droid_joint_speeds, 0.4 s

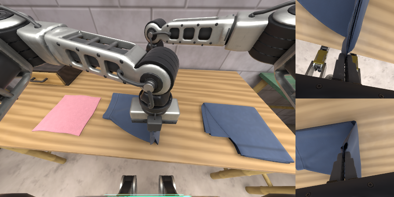R joints 102 13 -103 77 -76 83 -116, 490 -26 978, -1 1 -100, -4 -100 -1, 4. L joints 99 11 -91 122 -82 86 -72, 261 -16 979, 0 0 -100, -4 -100 0, 4. Torso joints 407. Base. Head 0 48. Camera 119 0 1278, 67 0 -74, 0 -100 0

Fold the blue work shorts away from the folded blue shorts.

[0.03, 0.28, -0.02, 0.24, -0.03, -0.02, 0.13, 1.00, -0.01, -0.18, 0.01, -0.14, 0.00, 0.02, -0.15, 1.00, 0.000, 0.000, 0.000, 0.185, 0.00, 0.00]
